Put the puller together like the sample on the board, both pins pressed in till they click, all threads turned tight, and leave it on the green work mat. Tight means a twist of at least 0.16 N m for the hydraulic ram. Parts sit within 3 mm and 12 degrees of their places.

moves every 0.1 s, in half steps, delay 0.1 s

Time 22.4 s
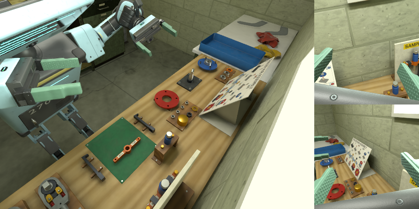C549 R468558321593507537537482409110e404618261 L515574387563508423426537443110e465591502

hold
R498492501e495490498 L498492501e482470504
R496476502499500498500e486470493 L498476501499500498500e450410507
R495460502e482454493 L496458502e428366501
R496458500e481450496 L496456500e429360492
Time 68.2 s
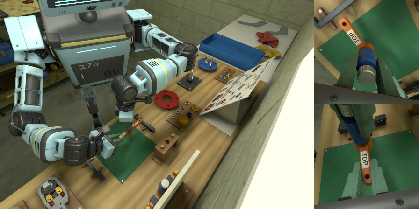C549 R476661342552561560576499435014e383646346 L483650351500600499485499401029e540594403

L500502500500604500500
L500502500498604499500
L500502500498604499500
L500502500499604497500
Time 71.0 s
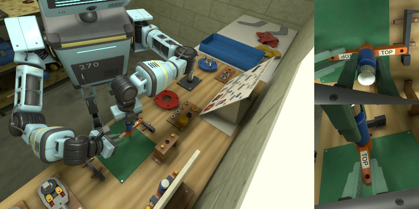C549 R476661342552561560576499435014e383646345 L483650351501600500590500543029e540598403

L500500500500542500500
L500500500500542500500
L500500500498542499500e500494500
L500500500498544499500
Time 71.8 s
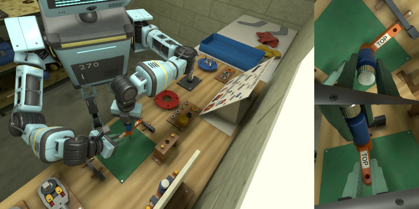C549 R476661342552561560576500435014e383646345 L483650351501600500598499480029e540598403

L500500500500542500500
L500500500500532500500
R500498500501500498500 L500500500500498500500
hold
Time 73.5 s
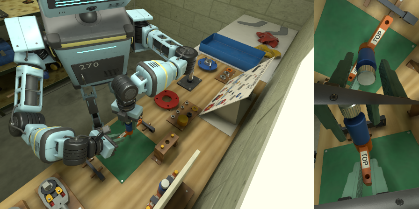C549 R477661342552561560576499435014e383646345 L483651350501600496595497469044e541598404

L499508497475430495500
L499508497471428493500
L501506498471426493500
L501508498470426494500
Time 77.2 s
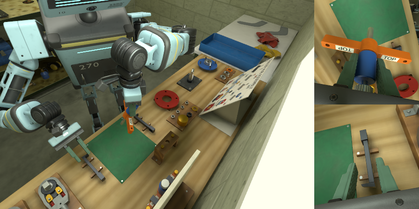C549 R444663317556568453435500424032e346656360 L490611342495600498470500595030e536576404

R510514490 L501476498497486508500
R504508498 L500490500
hold
hold
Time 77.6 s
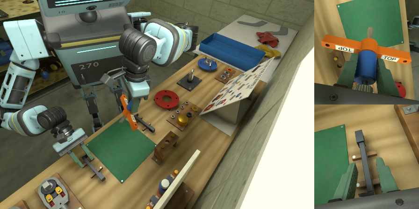C549 R446666315555568451434500425032e347656360 L490608341490599496461500592030e536575405

hold
R507504497500498500500
R512510493
R518518488500496500500
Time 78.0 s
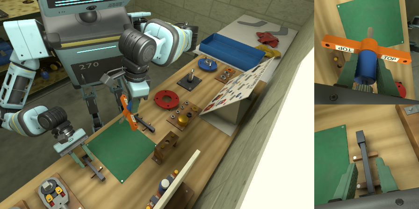C549 R448667315555568452435500424032e348656360 L490608341490599496461500592030e536575405

R522522486
R523522484
R519522486
R512516489
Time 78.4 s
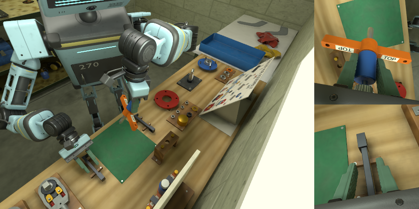C549 R452672311556568453436500423032e352658360 L490608341490599496461500592030e536575405

R507510493
R505504496
hold
hold
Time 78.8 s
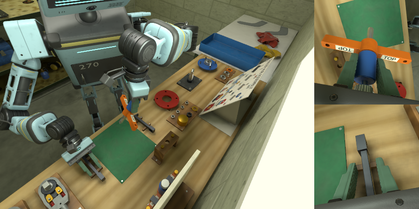C549 R454673310556568453436500423032e353659360 L490608341490599496461500592030e536575405

R499500502500498500468
hold
hold
hold
hold
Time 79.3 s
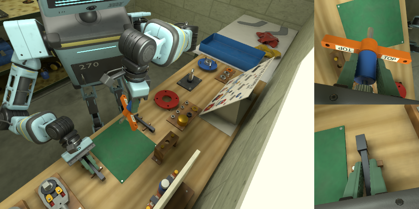C549 R454673310556568453436500423011e353658360 L490608341490599496461500592030e536575405

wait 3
R500490500
R502476501501498498500
R513454502499488494500
R526438501495474489500
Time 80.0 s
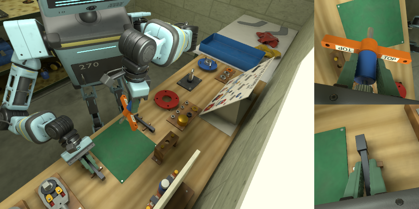C549 R454670310558568455438501422011e353657358 L490608341490599496461500592030e536575405

R545430502492454483500 L499496502
R558430503491440477500
R564430505491434474500
R567426504491436470500 L500496500
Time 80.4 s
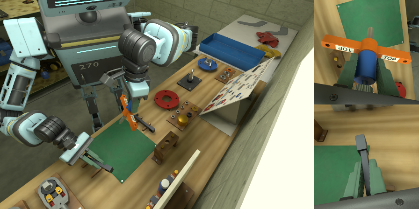C549 R465656311579556477470502405011e355649351 L490608341490599496461500592030e536575405

R571420502493446464500
R575416500498454460500
R572420501502460455500 L499496502499500502500
R567422502506464448500
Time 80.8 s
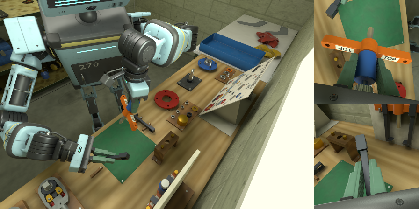C549 R481638310594531510510501400011e372647346 L490608341490599496461500592030e536575405

R555430504511466442500
R543436508514470440500
R526452515513476449500 L500496500
R511464522510482463500
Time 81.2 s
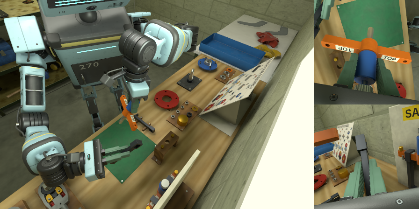C549 R492624311593488534534501406011e393649349 L490608341490599496461500592030e536575405

R500480524505490482500
R495492521502496494500
R494498513499500497500
hold
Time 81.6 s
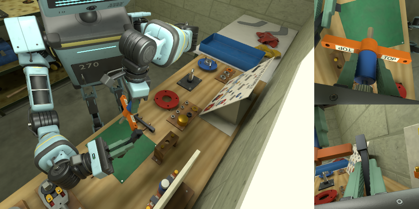C549 R492621316589476539540499408011e395651352 L490608341490599496461500592030e536575405

hold
R502498501
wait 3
L499494502
hold
hold
L499496502
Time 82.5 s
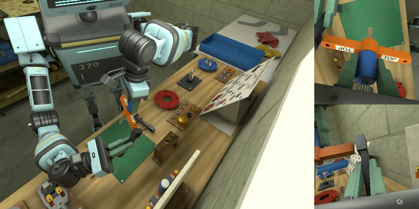C549 R492621316589475539540499408011e395651352 L490608341490599496461500592030e536575405

hold
R498500503502500501500
R497500505502502501500
R496500507502504501500
R496500509e494516508
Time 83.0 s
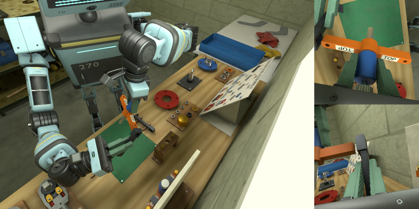C549 R492621317590476537538500408011e393652352 L490608341490599496461500592030e536575405

R495500511e497514508
R495498511
R496498509500500500500 L500494500
R496500509 L501496496
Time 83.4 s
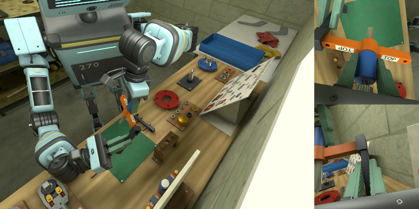C549 R491621319590476537538500407011e392655354 L490608341490599496461500592030e536575405

R496498509 L503496492
R496498509 L503496492
R496500509 L503496492
R496500509 L503494492
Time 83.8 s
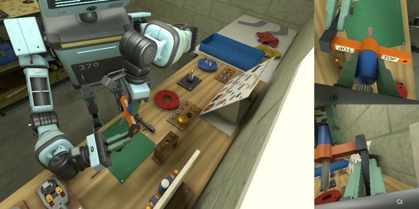C549 R490621321590476537538500407011e391656354 L490608339490599496461500592030e535575404

R496500509 L503494492
R495498511 L503496492
R495498511 L504496493
R496498509 L504496493
